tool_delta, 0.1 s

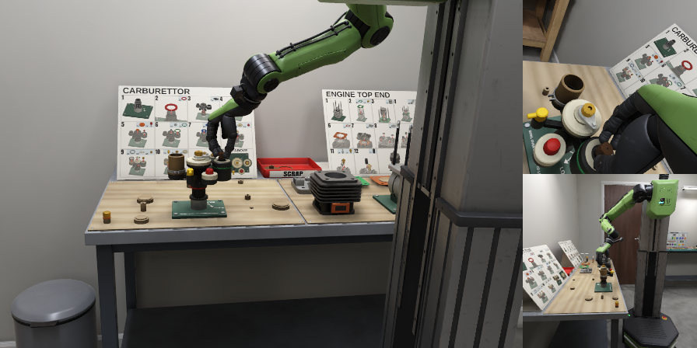R -85 265 1124, 0 100 0, -76 0 64, 15, tips 18 31 124, 24 60 125, 6 61 124, -10 40 59. Base. Camera 414, 1 27 96, 100 -4 0

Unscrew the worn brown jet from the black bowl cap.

R501501500504500550499t500501500i500499500m500500500r500500500 B500500500
